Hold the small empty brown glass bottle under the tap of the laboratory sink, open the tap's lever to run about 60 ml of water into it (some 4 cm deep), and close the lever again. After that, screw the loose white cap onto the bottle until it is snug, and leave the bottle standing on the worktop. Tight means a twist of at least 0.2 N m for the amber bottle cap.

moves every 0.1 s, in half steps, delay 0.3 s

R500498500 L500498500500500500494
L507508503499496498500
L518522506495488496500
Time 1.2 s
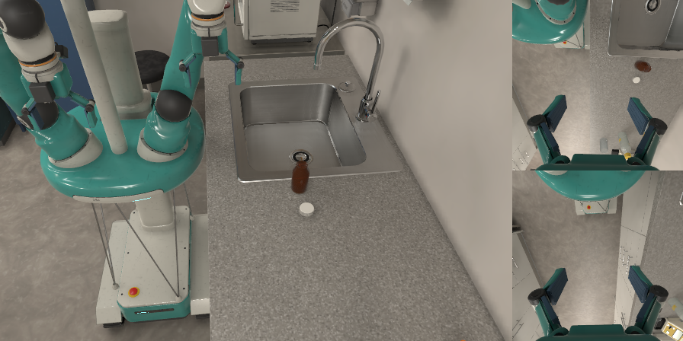C545 R403628409500600500599500511096e350592452 L477618436500600500599500511096e468592499

L530536507491478494500
L540548508488472491500
L544556511487470489500
L544556511486468488500
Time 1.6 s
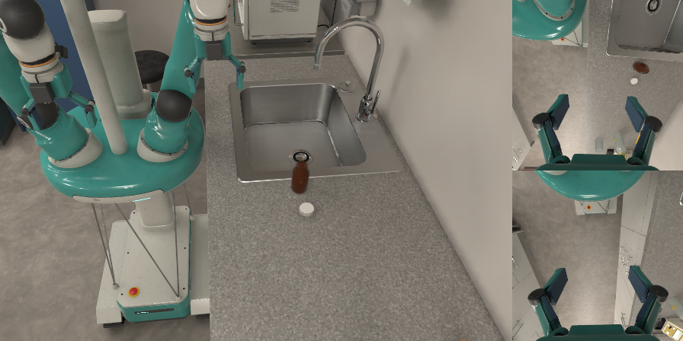C545 R403628409500600500599500511096e350592452 L480622436502600498599498517090e468592502

L544554511486466488500
L544554511486468488500
L544554511486468488500
L543554509487468489500
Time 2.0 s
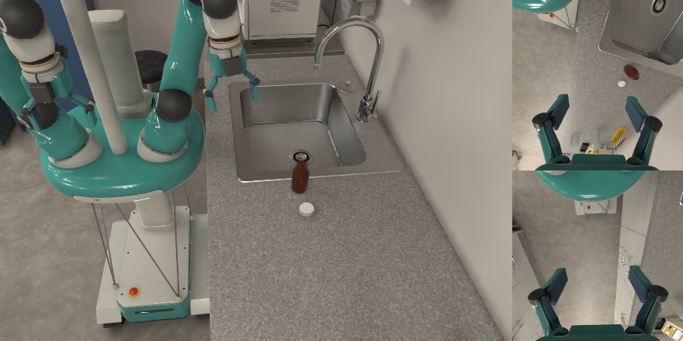C545 R403628409500600500599500511096e350592452 L489634438511599490592494540090e465593511

L543554509487468489500
L546554510487466487500
L544554511487466487500
L544554511486468488500
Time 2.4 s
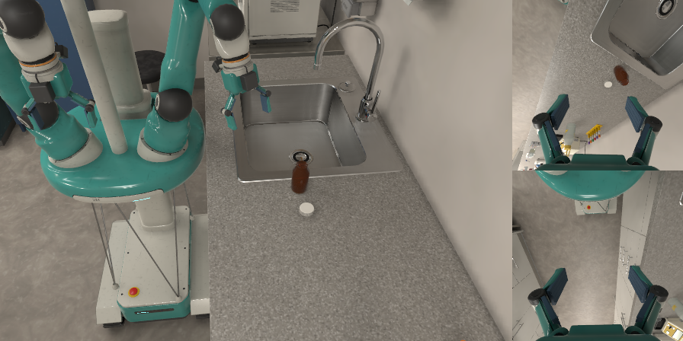C545 R403628409500600500599500511096e350592452 L499647440522596484579492561090e460593516

L544554511486468488500
L544554511487468489500
L546556510487468489500
L546558510487468487500
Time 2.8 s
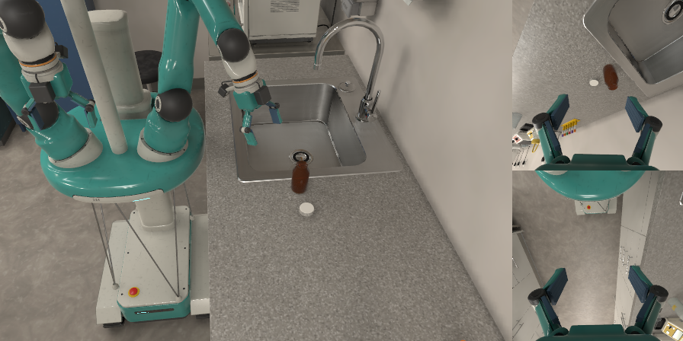C545 R403628409500600500599500511096e350592452 L507658442533593482563493578090e456592516

L541550510488470488500
L533540508490476492500
L521524504494486494500
L508508502
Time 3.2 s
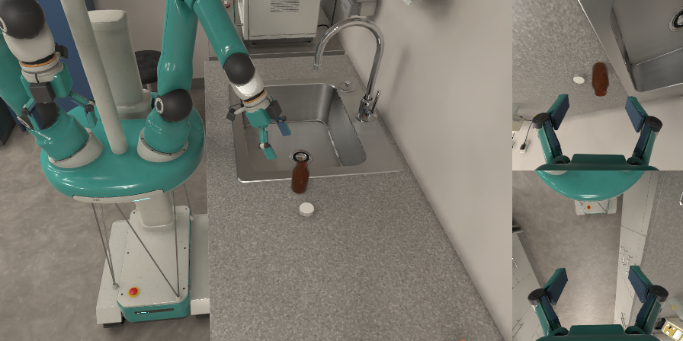C545 R403628409500600500599500511096e350592452 L518672445546587483539497592090e456590510

L501500502499498498500
hold
hold
hold
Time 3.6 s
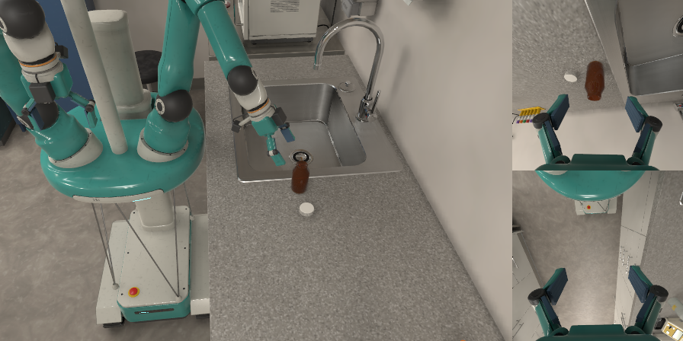C545 R403628409500600500599500511096e350592452 L522677446550585484531500595090e458590506

hold
L500496500
L500494500
hold
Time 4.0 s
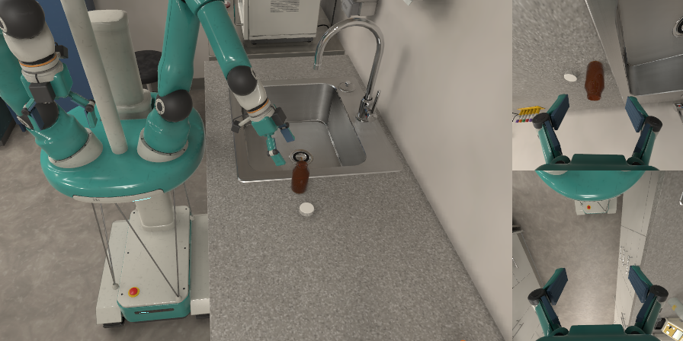C545 R403628409500600500599500511096e350592452 L522677446551585484530500595090e458590506

hold
L501500502500500500486
L508512498
L517528490
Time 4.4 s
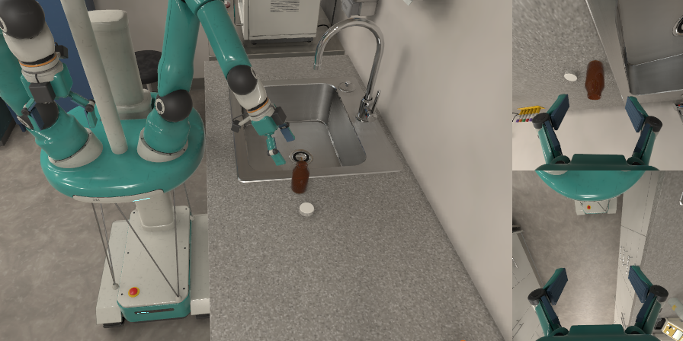C545 R403628409500600500599500511096e350592452 L522677446551585484530500595090e458590506

L527546483
L534556479
L534556482
L532550488
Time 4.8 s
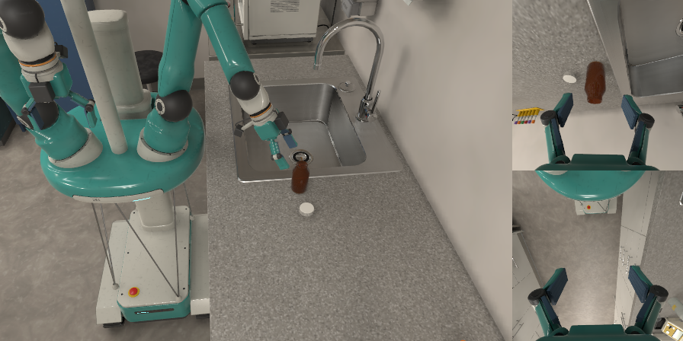C545 R403628409500600500599500511096e350592452 L524681444551585484530500595076e460590503

L526540493
L520532495
L511516495
L503504498
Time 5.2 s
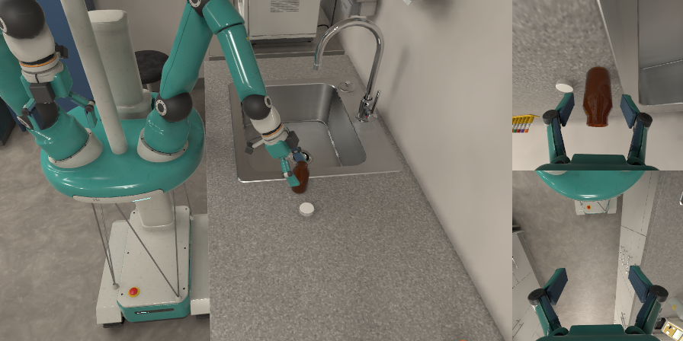C545 R403628409500600500599500511096e350592452 L531692441550585484530500595076e471593492

hold
L499496503500500500460
L501496502500500500460
L500496500500500500460
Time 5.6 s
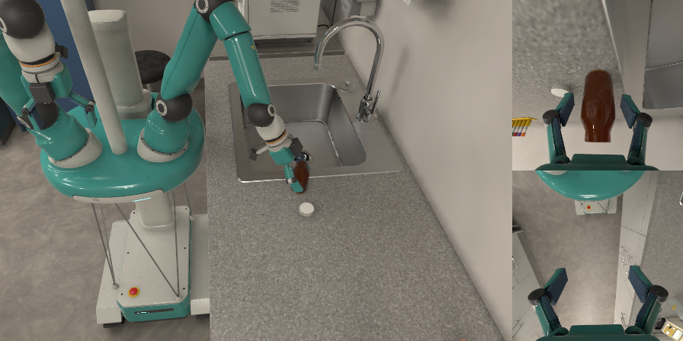C545 R403628409500600500599500511096e350592452 L534697440551585484530500595076e475595488

L500498500500500500460
L500498500500500500460
L500498500500500500490
L500496500500500500490
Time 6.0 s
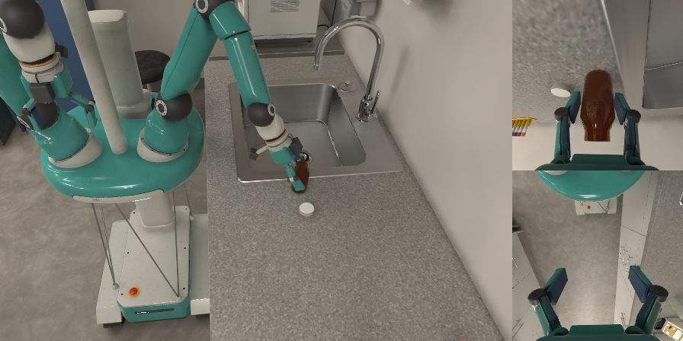C545 R403628409500600500599500511096e350592452 L534697440551585484530500595056e475595489

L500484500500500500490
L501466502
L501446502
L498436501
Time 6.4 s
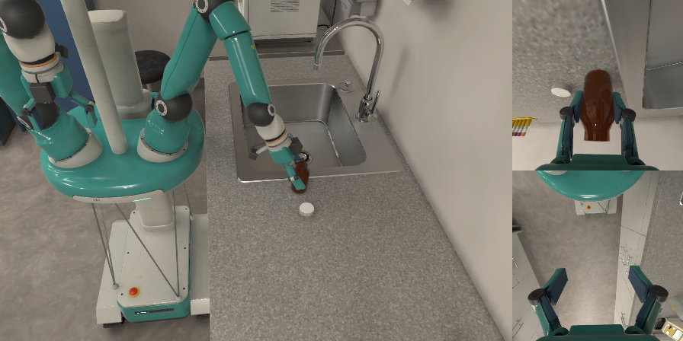C545 R403628409500600500599500511096e350592452 L534696440551585484530500595046e475595489

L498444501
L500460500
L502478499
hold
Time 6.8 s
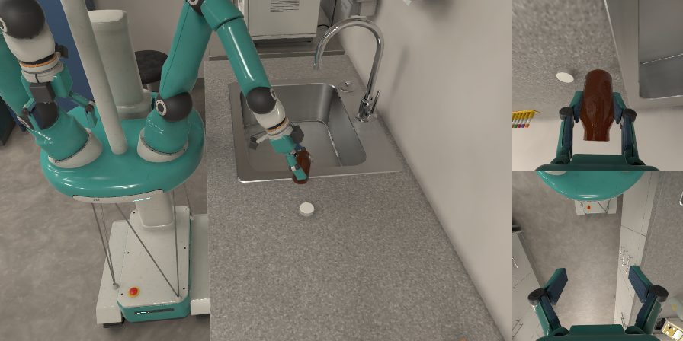C545 R403628409500600500599500511096e350592452 L534685440551585484530500595047e470592493

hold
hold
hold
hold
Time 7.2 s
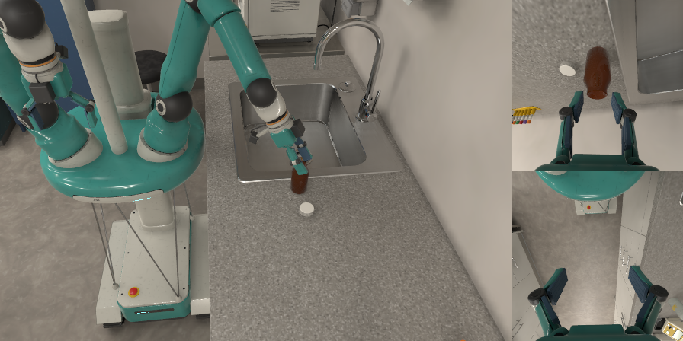C545 R403628409500600500599500511096e350592452 L534682440551585484530500595047e467591496

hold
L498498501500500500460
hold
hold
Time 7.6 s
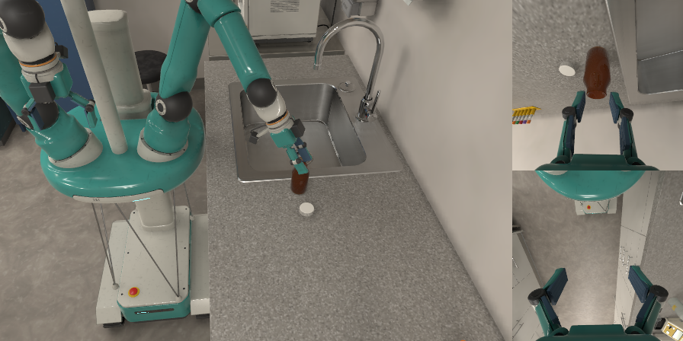C545 R403628409500600500599500511096e350592452 L534682440551585484530500595036e467591496

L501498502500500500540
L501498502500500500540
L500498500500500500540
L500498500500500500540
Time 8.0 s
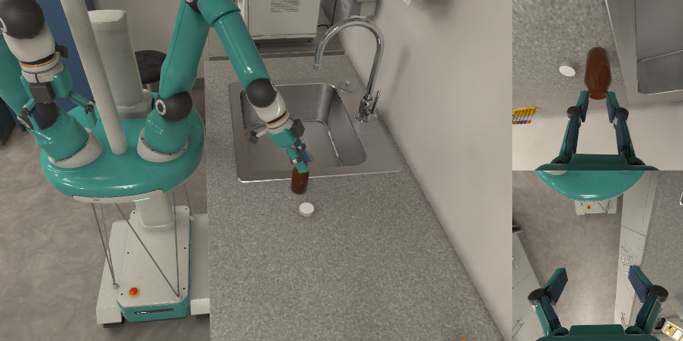C545 R403628409500600500599500511096e350592452 L534682440551585484530500595030e467591496

L500498500500500500532
hold
hold
hold
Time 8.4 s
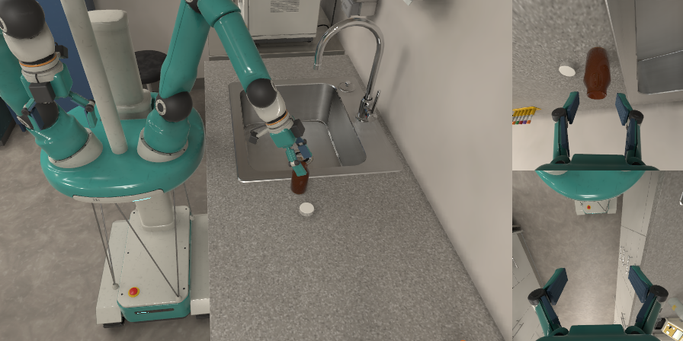C545 R403628409500600500599500511096e350592452 L534682440551585484530500595061e467591496

hold
hold
L500514500500500500496
L500530500
